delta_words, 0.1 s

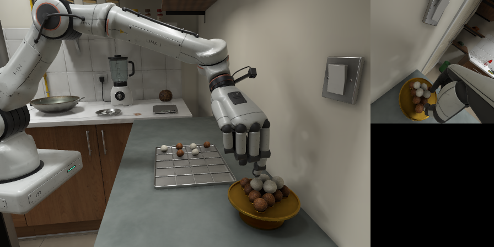R 154 263 526, 9 100 0, 30 -2 -95, 22, tips 21 37 176, 21 97 178, 9 63 100, -14 57 92, -31 55 81. Base. Camera 397, 0 29 96, 100 2 0

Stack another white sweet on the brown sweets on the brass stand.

R left 18 away 47 ccw 3 tipleft 1 close 1t500500500i500499500m500500502r500500501l501500503 B500500500
